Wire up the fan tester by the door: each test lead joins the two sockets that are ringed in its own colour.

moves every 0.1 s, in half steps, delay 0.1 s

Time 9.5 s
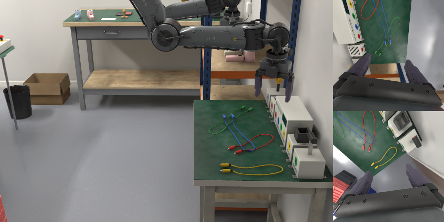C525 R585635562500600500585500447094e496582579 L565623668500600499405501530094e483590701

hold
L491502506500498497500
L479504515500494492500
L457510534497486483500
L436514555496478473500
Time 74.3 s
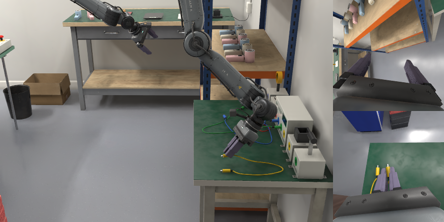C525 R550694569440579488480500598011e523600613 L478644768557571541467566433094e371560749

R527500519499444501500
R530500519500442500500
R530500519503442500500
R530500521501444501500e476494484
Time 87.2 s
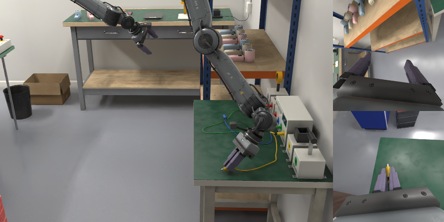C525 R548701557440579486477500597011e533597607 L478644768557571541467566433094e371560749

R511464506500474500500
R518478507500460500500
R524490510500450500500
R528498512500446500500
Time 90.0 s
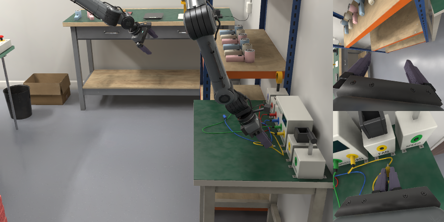C525 R593694583561579492488500401011e522571570 L478644768557571541467566433094e371560749

R525504503
R517502500
R508502500
hold
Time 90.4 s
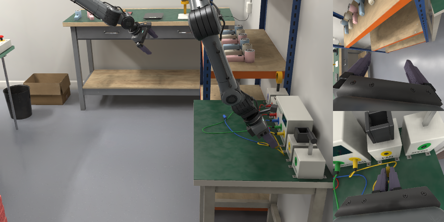C525 R598695584561579496493500400011e526571571 L478644768557571541467566433094e371560749

hold
hold
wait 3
R511498497
R524496496
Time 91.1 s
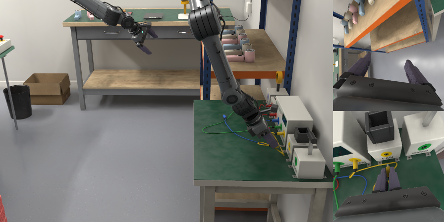C525 R599695584561579496493500400011e527572571 L478644768557571541467566433094e371560749

R531496495
R527500496
R520500500
R513500499
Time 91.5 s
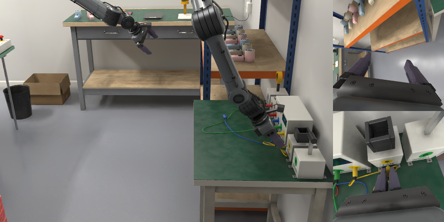C525 R605694583561579496493500400011e529572572 L478644768557571541467566433094e371560749

R514498497
R520496500500500497500
R523494500500500494500
R530492499
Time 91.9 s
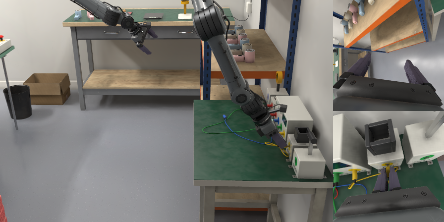C525 R607695583561579496493500400011e531572573 L477644768557571541467566433094e371560749

R534490497500500494500
R538488499500500492500
R545486498
R551484498500500489500
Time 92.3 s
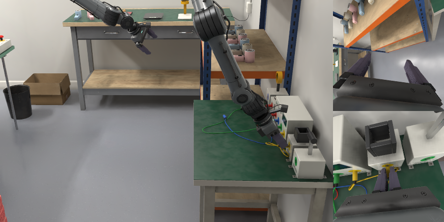C525 R607695583561579496493500400011e531573573 L476644768557571541466566433094e371560749

hold
hold
hold
R530488499499502493500
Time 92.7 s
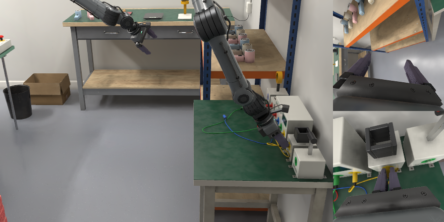C525 R609695583562579496493500400011e532573573 L476644768557571541466566433094e371560749

R518492499500502494500
R507496499500500497500e490506501
R496500499500500500500
R494502500
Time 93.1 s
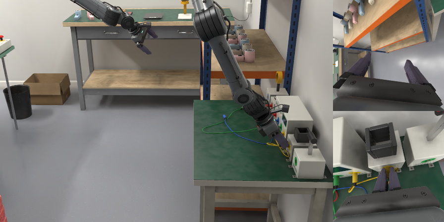C525 R609695583561579496493500400011e531573573 L477644768557571541467566433094e371560749

hold
hold
R494502500500500500510
hold
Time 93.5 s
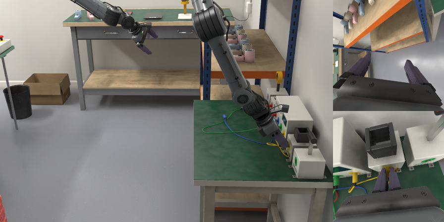C525 R609695583562578496493500400011e531574574 L478644768557571541467566433094e371560749

hold
R493502499500500503500
hold
hold
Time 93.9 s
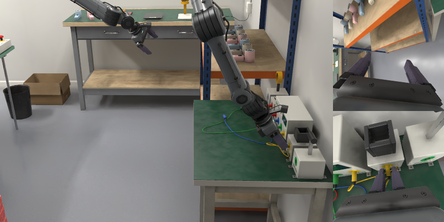C525 R607695582561579496493500400021e530574573 L477644768557571541467566433094e371560749

R497494500500500500509
R492486500
R482476504500498500500
R473464515500492500500
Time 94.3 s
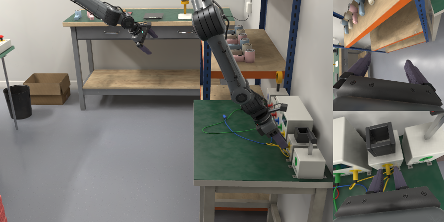C525 R606693583561579496493500400030e530572572 L478644768557571541467566433094e371560749

R466462534501482499500
R464466555500470497500
R464474575500458497500
R462480587500450497500
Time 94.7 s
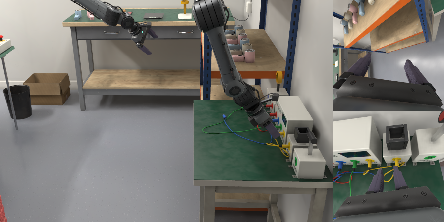C525 R599685592562578506511500401030e529563566 L478644768557571541467566433094e371560749

R464482592501448496500
R462486593501448496500
R461490594503448497500
R460494593503448497500
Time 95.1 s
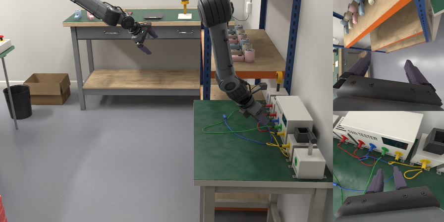C525 R590681612557576530548499412030e533559564 L478644768557571541467566433094e371560749

R460498590503448497500
R458500592504448499500
R458504592504446499500
R457510590504446499500
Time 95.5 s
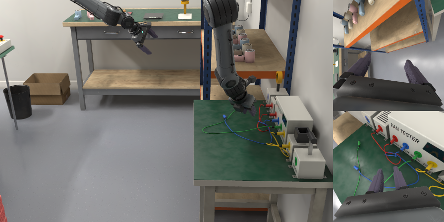C525 R581681633541574552579500438030e538560566 L478644768557571541467566433094e371560749

R455514589504448499500
R457516587503448500500
R455520586503448500500
R455522586503448500500
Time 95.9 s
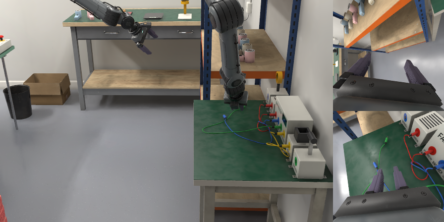C525 R572684652518573566597500474030e544566572 L477644768557571541467566433094e371560749

R458526577503452500500
R467528563503460500500
R477528542501474501500
R490524521501486501500
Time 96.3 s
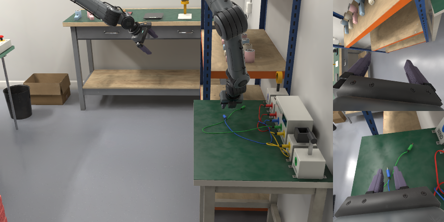C525 R564690668496571570600499507030e549574582 L478644768557571541467566433094e371560749

R496514507
R499506501
hold
hold
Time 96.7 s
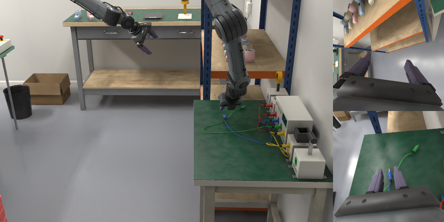C525 R562693670492571570599500511030e550578586 L478644768557571541467566433094e371560749

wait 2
R500504497500500500490
R499508499
R497512500
R497514500
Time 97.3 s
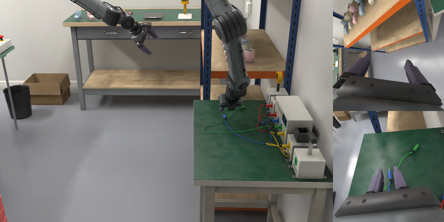C525 R562694670492571570599500511030e550578586 L478644768557571541467566433094e371560749

R499514499
R500516497e504506510
R499518499e507506513
R497520500e504508516
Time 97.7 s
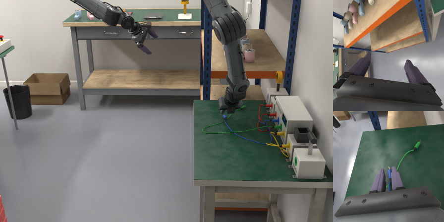C525 R562698669492571570599500511020e550580589 L478644768557571541467566433094e371560749

R497524500e504512521
R499530499e507514524
R501522499e505512520
R500512500e504506513
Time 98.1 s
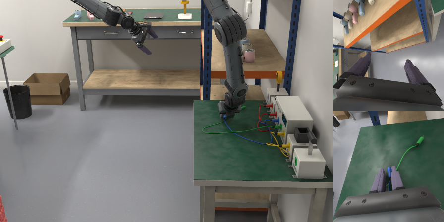C525 R562703669492571570599500511020e551583593 L478644768557571541467566433094e371560749

R500508500
hold
R500506500497500500480
hold
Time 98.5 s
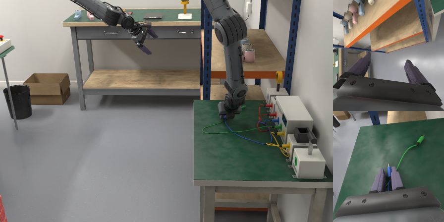C525 R562704669493570571599500511019e552583594 L478644768557571541467566433094e371560749

hold
hold
hold
hold
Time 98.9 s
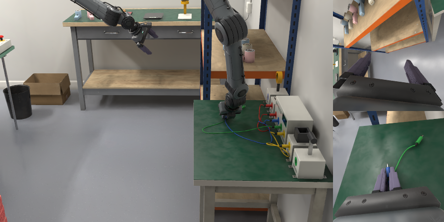C525 R563703669493571571599499511011e552583594 L478644768558571541467566433094e371560749

hold
hold
R492496500
R493482501
R500466503501504501500
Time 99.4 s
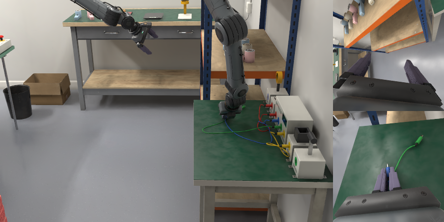C525 R562703669493571570599499511011e552583594 L478644768557571541467566433094e371560749

R510454507500510500500
R520462517500524500500
R531476531500536500500
R538488541500546500500
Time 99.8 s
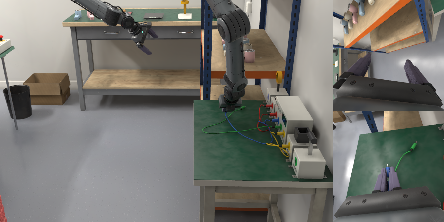C525 R564695671499571570600500501011e552578588 L478644768558571541467566433094e371560749

R545494546501552499500
R546498544501554499500
R545500543500554500500
R545500540500554500500
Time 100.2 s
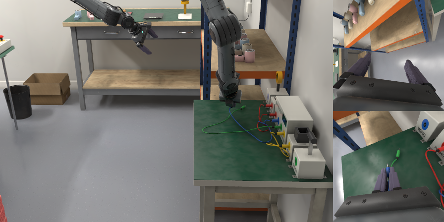C525 R573693681525571566594500465011e545583590 L477644768557571541467566433094e371560749

R545498540499554499500
R543498539499554499500
R545498540500554500500
R543498539500554500500
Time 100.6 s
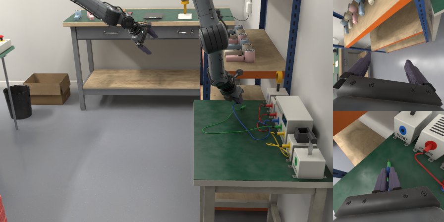C525 R583693689549571551571500430011e536592599 L478644768557571541467566433094e371560749

R543498539499554499500
R539500537499554499500
R539498537499554499500
R539498537499554499500
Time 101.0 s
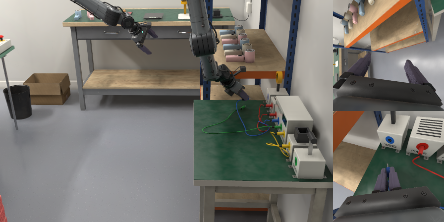C525 R593693698565571527537500407011e529601618 L478644768557571541467566433094e371560749

R541498536500552500500
R542500529500542500500
R545504520499530499500
R545506509499516499500
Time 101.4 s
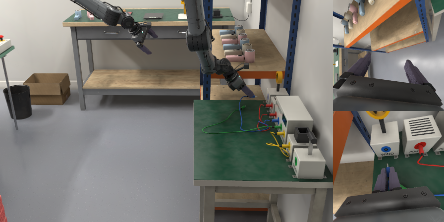C525 R601693705571571501500500400011e528603644 L477644769557571541467566433094e371560749

R538504502500506500500
R525502497
R516500499
R508500500
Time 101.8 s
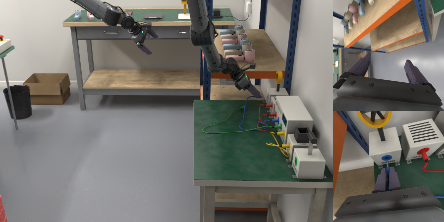C525 R609694706571571495493500400011e533601653 L478644768557571541467566433094e371560749

hold
hold
R500500500
hold
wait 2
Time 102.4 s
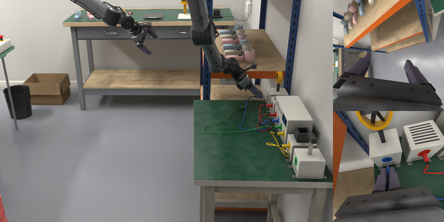C525 R610694706571571495493500400011e533601653 L478644768557571541467566433094e371560749

R507500499
R514498497
R516498499
R510500499
R510500499
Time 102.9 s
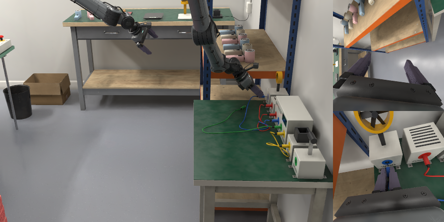C525 R613694705571571495493500400011e535600654 L478644768557571541467566433094e371560749

R513500499
R516498499
R518496499500500497500
R523494497
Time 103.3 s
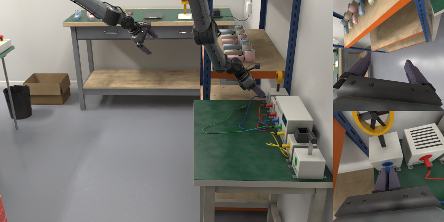C525 R614694705570571495493500400011e536600654 L477644768557571541467566433094e371560749

R527494496500500494500
R530492496
R534490495500502494500
R540488495500502492500
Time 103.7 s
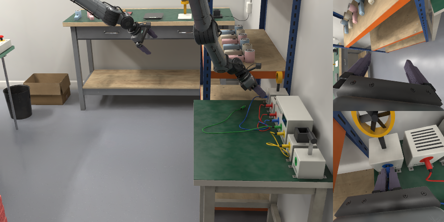C525 R616694705571571495493500400011e537599654 L477644768557571541467566433094e371560749

R544488493
R537488495
hold
hold
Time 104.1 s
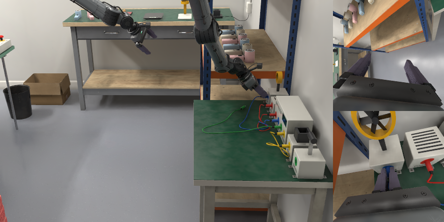C525 R617694705571570495493500400011e538599655 L476644768557571541466566433094e371560749

R527490496500502494500
R517494497501500496500
R506498500500500497500
R496502501500500500500
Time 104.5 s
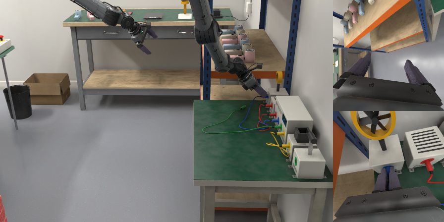C525 R617694705571571495493500400011e538599655 L477644768557571541467566433094e371560749

R493502501
hold
hold
R497500500
hold
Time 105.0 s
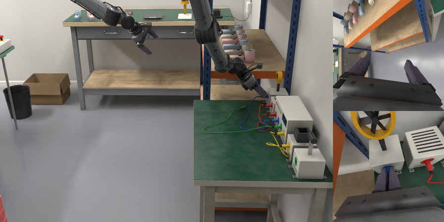C525 R617694705571571495493500400011e537599655 L478644768557571541467566433094e371560749

hold
hold
R500500500
hold
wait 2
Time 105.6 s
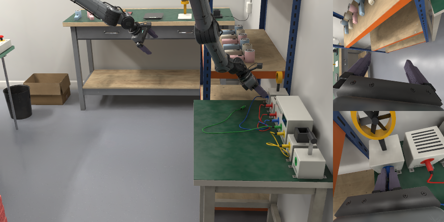C525 R617694705570571495493500400011e537599655 L478644768557571541467566433094e371560749

R500500500500500500510
hold
hold
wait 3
R497498500500500500509
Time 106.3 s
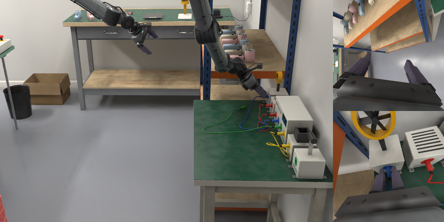C525 R617694705570571495493500400021e537599655 L478644768557571541467566433094e371560749

R490492501
R480482500500498500500
R472468500500494500500
R466458497500488500500
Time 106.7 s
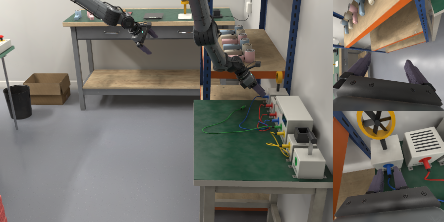C525 R614691705570571496494500400030e536600652 L478644768557571541467566433094e371560749

R463458491500474500500
R462464484500460500500
R461474480499452499500
R459482481501448499500
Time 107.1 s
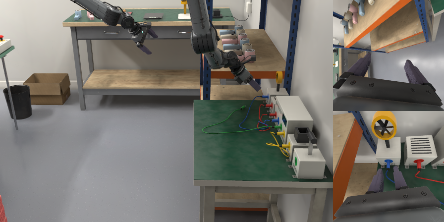C525 R606682703569571512517500401030e532602632 L478644768557571541467566433094e371560749

R458496483501446499500
R458510480500444500500
R455524480500446500500
R458534480501448501500
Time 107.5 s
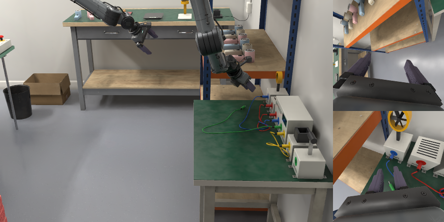C525 R596682699560571538554499416030e535597609 L478644768557571541467566433094e371560749

R461542483501456501500
R473542484500466500500e511492489
R483534491500480500500
R493522496501492501500
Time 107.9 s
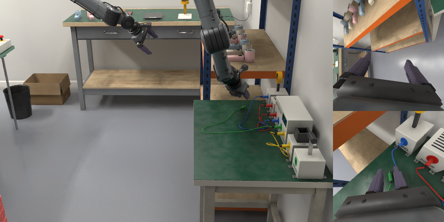C525 R589691695546571554577499436030e539593602 L478644768557571541467566433094e371560749

R499510501
hold
R500500500
hold
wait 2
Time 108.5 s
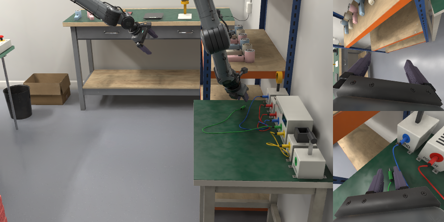C525 R588693695544570555578500437030e540593602 L478644768557571541467566433094e371560749

R500510500500500500495
R500520500
R500532500
R501538499
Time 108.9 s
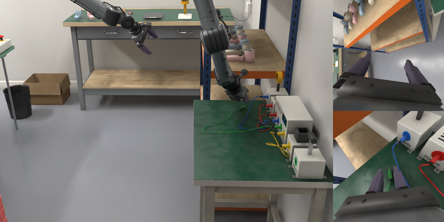C525 R588696695544570555578500437030e539594604 L478644768557571541467566433094e371560749

R500538500
R500532500
R500520500
R499512499
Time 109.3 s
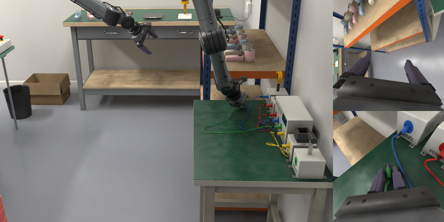C525 R588704695544570556578500437025e538596610 L478644768557571541467566433094e371560749

hold
hold
R500504497497500500475
hold
hold
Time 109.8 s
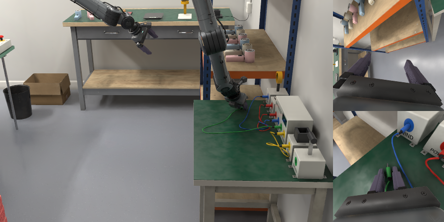C525 R588704695545570555578500437025e538597611 L478644768557571541467566433094e371560749

hold
hold
R500504500500500500500
hold
